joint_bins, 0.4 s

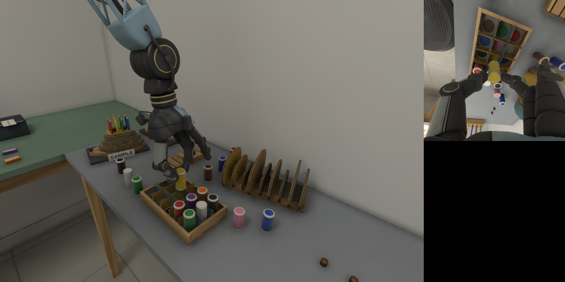R joints -24 38 -24 118 13 25 -14, 639 3 138, 5 -15 -99, 99 12 3, 25, tips 0 -26 176, 30 102 174, 0 23 178, -30 95 176. Torso joints 584. Base. Camera 291 -358 477, 72 53 -45, 60 -80 2

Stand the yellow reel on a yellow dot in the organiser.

132 143 134 126 131 117 129 17 128 128 128 128 128 128 128 128 128 128 128 128 128 128 128 128
